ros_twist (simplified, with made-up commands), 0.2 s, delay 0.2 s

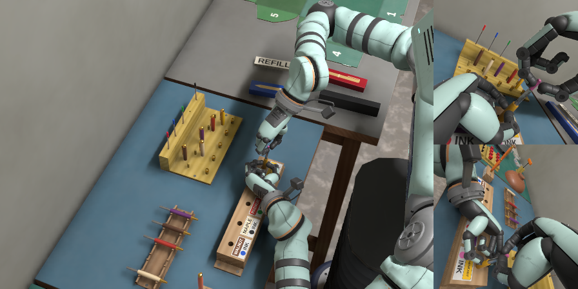R 405 -29 964, 6 0 -100, 61 79 4, 0, tips 15 31 90, 16 46 93, 5 37 54. L 407 -31 915, -8 -97 -22, -99 6 9, 0, tips 15 -31 90, 15 -49 92, 6 -37 54. Base. Camera 319 777 1999, 15 -60 -78, -97 -24 0

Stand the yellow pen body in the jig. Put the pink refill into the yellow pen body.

right_twist: {linear: {x: 0.000, y: 0.000, z: 0.000}, angular: {x: 0.00, y: 0.00, z: 0.00}}
right_gripper: {position: 0.004}
right_thumb: {thumb_x: 0.000, thumb_y: 0.000, thumb_z: 0.000}
right_index: {index_x: 0.000, index_y: 0.006, index_z: 0.000}
right_middle: {middle_x: 0.000, middle_y: -0.003, middle_z: 0.008}
left_twist: {linear: {x: 0.000, y: 0.000, z: 0.000}, angular: {x: 0.00, y: 0.00, z: 0.00}}
left_gripper: {position: 0.000}
left_thumb: {thumb_x: 0.000, thumb_y: 0.000, thumb_z: 0.000}
left_index: {index_x: 0.000, index_y: 0.000, index_z: 0.000}
left_middle: {middle_x: 0.000, middle_y: 0.000, middle_z: 0.000}
cmd_vel: {linear: {x: 0.000, y: 0.000}, angular: {z: 0.00}}
